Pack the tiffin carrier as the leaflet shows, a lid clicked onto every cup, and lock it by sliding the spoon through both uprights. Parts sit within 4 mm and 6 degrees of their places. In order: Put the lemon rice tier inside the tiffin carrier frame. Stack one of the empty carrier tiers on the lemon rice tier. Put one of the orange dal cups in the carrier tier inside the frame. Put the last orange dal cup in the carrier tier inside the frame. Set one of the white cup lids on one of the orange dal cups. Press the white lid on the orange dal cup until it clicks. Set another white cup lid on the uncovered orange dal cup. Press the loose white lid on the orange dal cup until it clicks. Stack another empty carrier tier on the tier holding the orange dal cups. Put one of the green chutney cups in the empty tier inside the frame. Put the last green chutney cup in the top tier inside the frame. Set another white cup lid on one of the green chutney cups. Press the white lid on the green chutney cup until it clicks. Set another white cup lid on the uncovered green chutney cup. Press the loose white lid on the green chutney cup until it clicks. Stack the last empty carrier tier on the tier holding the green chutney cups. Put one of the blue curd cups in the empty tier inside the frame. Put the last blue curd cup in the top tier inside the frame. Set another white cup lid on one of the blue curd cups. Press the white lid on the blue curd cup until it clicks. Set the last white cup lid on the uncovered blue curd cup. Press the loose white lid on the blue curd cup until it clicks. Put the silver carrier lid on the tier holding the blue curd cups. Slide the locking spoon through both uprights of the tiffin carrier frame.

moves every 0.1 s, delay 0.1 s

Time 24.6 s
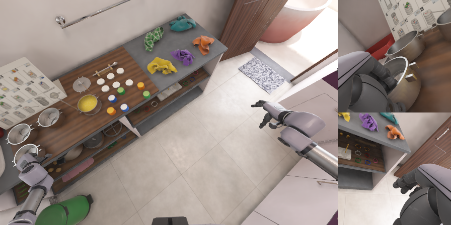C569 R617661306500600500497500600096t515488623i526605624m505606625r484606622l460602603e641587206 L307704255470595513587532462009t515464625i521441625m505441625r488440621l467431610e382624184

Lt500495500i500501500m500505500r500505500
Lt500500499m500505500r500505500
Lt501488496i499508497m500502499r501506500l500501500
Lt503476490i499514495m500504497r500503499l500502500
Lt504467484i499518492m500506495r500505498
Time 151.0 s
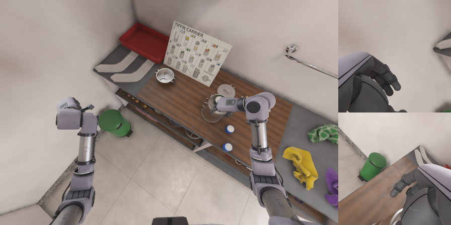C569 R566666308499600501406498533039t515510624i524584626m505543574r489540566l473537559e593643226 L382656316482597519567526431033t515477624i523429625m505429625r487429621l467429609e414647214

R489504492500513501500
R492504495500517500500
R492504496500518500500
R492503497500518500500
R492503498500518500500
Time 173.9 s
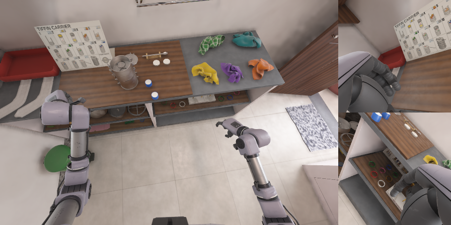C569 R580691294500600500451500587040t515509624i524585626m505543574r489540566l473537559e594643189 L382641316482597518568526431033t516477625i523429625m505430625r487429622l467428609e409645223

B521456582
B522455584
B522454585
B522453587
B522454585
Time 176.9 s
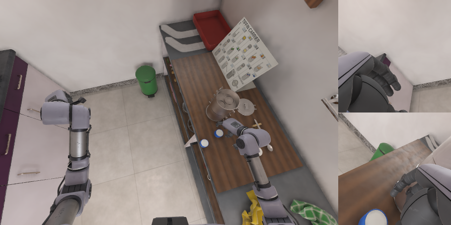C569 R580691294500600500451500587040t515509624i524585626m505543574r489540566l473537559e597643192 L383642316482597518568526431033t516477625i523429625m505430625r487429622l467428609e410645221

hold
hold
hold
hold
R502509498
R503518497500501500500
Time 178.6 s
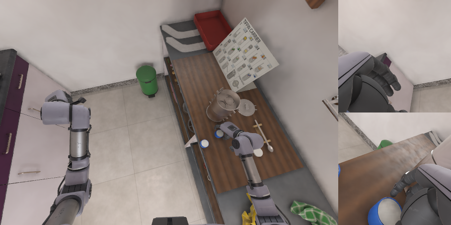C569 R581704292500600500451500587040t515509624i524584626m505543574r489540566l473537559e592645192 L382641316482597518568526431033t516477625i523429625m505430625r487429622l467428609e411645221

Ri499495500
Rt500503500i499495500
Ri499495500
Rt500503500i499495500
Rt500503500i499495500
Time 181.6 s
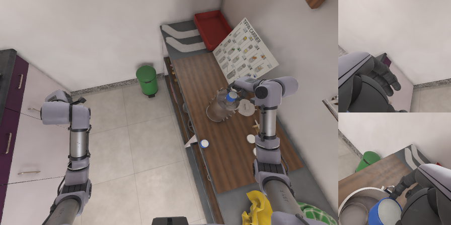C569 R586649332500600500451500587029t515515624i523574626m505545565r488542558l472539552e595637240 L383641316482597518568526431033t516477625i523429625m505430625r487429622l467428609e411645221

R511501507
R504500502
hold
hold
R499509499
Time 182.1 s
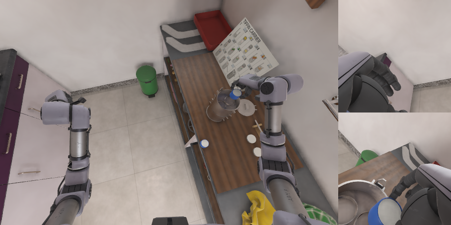C569 R590650335500600500451500587029t515515624i523574626m505545565r488542558l472539552e598634242 L382641316482597518568526431033t516477625i523429625m505430625r487429622l467428609e411645221

R499519498
R499525498
R500525499
R500519500
R500514500
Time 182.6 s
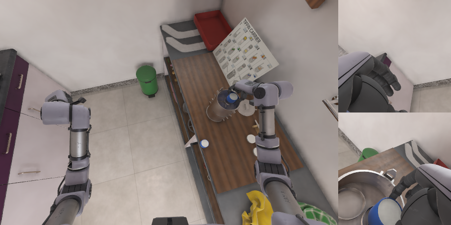C569 R590660334500600500451500587029t514515624i523574626m505545565r488542558l472539552e596637238 L382641316482597518568526431033t516477625i523429625m505430625r487429622l467428609e411645221

R500510500
R500508500
hold
R500501500
hold
hold
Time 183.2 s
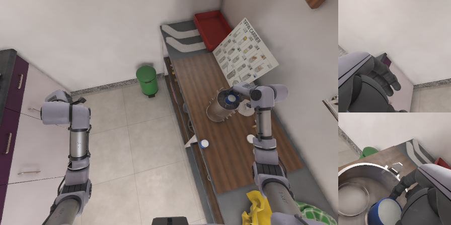C569 R590664334500600500451500587030t514514624i523575626m505545565r488542558l472539552e595638237 L382641316482597518568526431033t516477625i523429625m505430625r487429622l467428609e411645221

Rt501504500i500496500
Rt500501500i500499500
Rt500499500i500501500
Rt500499500
Rt500499500i500501500
Rt500499500i500501500
Rt500495500i500505500
Rt501496500i501506500m500499505r500499504l500499503
Rt501498500m500500506r500499505l500499505
Rm500500506r500499506l500499505
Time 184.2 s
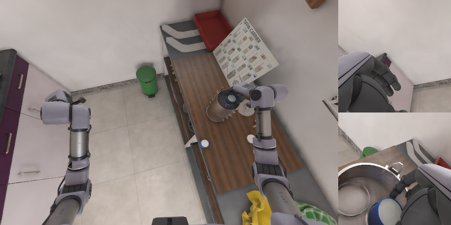C569 R590665334500600500451500587037t515510624i523580626m505544567r488541560l473539554e595639237 L382641316482597518568526431033t516477625i523429625m505430625r487429622l467428609e411645221

Rm500500505r500499504l500499504
Rr500499503
R500493500m500499503l500500502
R500479500r500500501
R497468498t500501500m500500501
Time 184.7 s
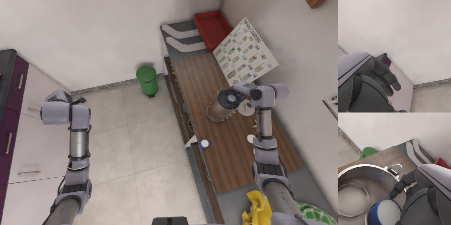C569 R590662334500600500451500587037t515510624i524581626m505543574r489540565l473538559e595638237 L382641316482597518568526431033t516477625i523429625m505430625r487429622l467428609e411645221

R491465495
R478471488
R464486479
R455497474
R452499472
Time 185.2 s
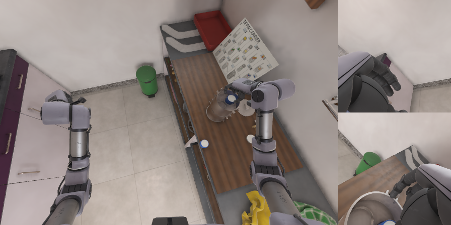C569 R578649328500600501452500587036t515511624i524581626m505543574r489540566l473538560e593639238 L383641316482597518568526431033t516477625i523429625m505430625r487429622l467428609e411645221

R455502471
R461510468
R470521464
R485531463
R495537463
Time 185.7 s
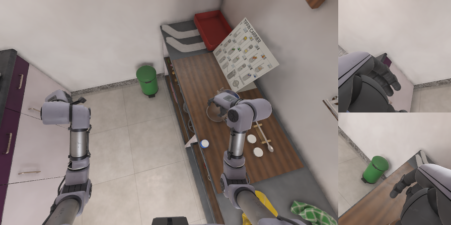C569 R558655310500600501452499588036t515511624i524582626m505543574r489540566l473538560e567651226 L382641316481597518568526431033t516477625i523429625m505430625r487429622l467428609e411645221

R498540464
R498541464
R498540463
R499539464
R498540464
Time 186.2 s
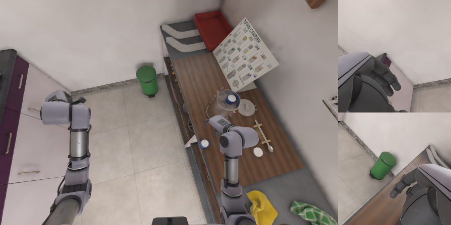C569 R556677290500600500451500587036t515511624i524582626m505543574r489540566l473538560e563653197 L382641316482597518568526431033t516477625i523429625m505430625r487429622l467428609e411645221

R498535468
R499527475
R500517485
R500507494
hold
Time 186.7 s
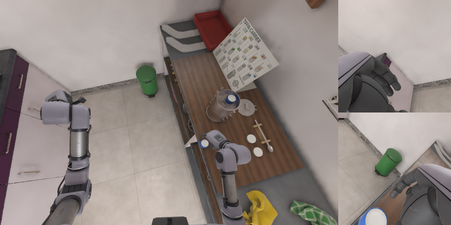C569 R556691276500600500451500587036t515511624i524582626m505543574r489540566l473538560e561649177 L382641316482597518568526431033t516477625i523429625m505430625r487429622l467428609e411645221

hold
hold
R500509501t500497500i500503500
R500518501
R500521500
R500520500t500499500
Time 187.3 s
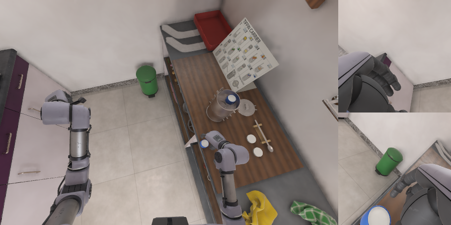C569 R556695277500600500451500587039t515509624i524584626m505543574r489540566l473538560e561649177 L382641316482597518568526431033t516477625i523429625m505430625r487429622l467428609e411645221

R500518500
R500514500
R500508500
hold
R500500500
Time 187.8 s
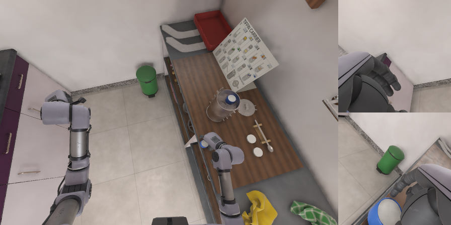C569 R556703277500600500451500587041t515508624i524584626m505543574r489540566l473538560e561649177 L382641316482597518568526431033t516477625i523429625m505430625r487429622l467428609e411645221

hold
Rt500501500i500499500
Rt500504500i500495500
Rt500504500
Rt500504500i500495500
Rt500503500i500495500
Ri500495500
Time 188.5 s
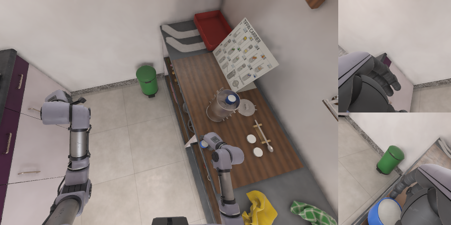C569 R556703277500600500451500587034t515512624i523579626m505543574r489540566l473538560e560649177 L382641316482597518568526431033t516477625i523429625m505430625r487429622l467428609e411645221

Rt500503500i500495500
Rt500503500i500495500
Rt500504500i500494500
Rt500503500i500496499m500500499
Rt500507499i499493498m500500497r500500498l500500498
Rt501508499r500500497
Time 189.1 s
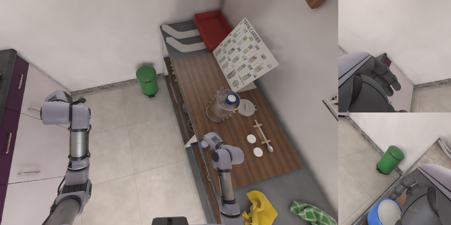C569 R556703277500600500451500587029t515514624i523573626m505544574r489540566l473538560e560649177 L382641316482597518568526431033t516477625i523429625m505430625r487429622l467428609e411645221

R500498500t501509499i499493499m500500497l500500497
R500486500m500500497r500500497
R500473501m500500497r500500497l500500498
R501461507i499492499m500500497l500500498
R501455514m500500497r500500497l500500498
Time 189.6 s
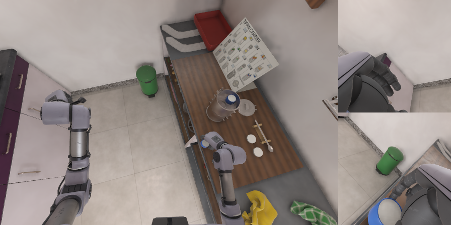C569 R556697277500600500451500587028t515515624i523573626m505544569r489540561l473538556e561649177 L382641316482597518568526431033t516477625i523429625m505430625r487429622l467428609e411645221

R501455525
R501459533m500500497r500501498l500501498
R501462537
R502463537
R502462538m500501499r500501499l500501499
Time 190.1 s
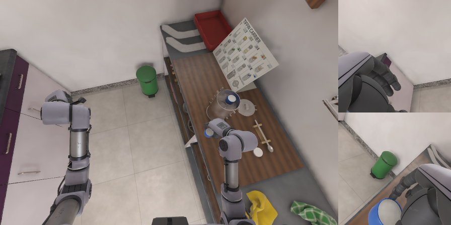C569 R556675291500600500451500587028t515515624i523573626m505544565r488541558l473539553e563653195 L382641316482597518568526431033t516477625i523429625m505430625r487429622l467428609e411645221

R502462538
R502463537
R504465536
R512472535
R522480533
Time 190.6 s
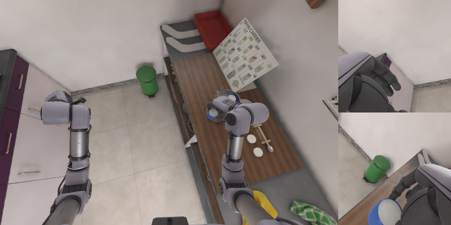C569 R558654311500600500451500587029t515515624i523573626m505545564r488542557l472540552e565651225 L382641316481597518568526431033t516477625i523429625m505430625r487429622l467428609e411645221

R531490528
R534498523
R531502518
R524502513
R513501506
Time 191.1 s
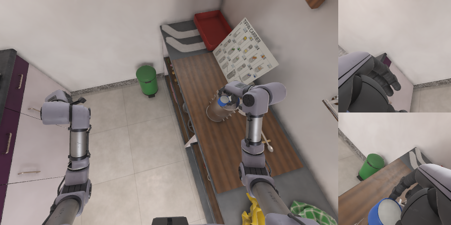C569 R573649326500600500451500587029t515515624i523573626m505545564r488542557l472540552e586643237 L382641316482597518568526431033t516477625i523429625m505430625r487429622l467428609e411645221

R504500502500501500500
hold
R499500500
hold
hold
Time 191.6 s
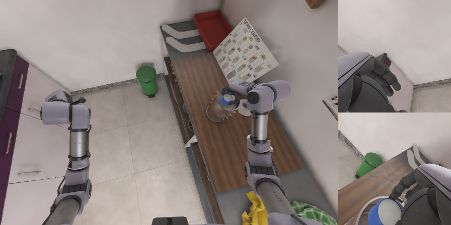C569 R576649327500600500452500588029t515515624i523573626m505545564r488542557l472540552e589641238 L382641316482597518568526431033t516477625i523429625m505430625r487429622l467428609e411645221

R499509499500499500500
R499518498
R499524498
R500525499t502508499
R500520500
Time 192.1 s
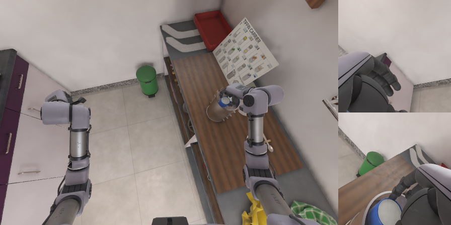C569 R576657327500600500451500587029t515515624i523573626m505545564r488542557l472540552e587643235 L382641316482597518568526431033t516477625i523429625m505430625r487429622l467428609e411645221

R500514500
R500510501
R500508500
R500505500
hold
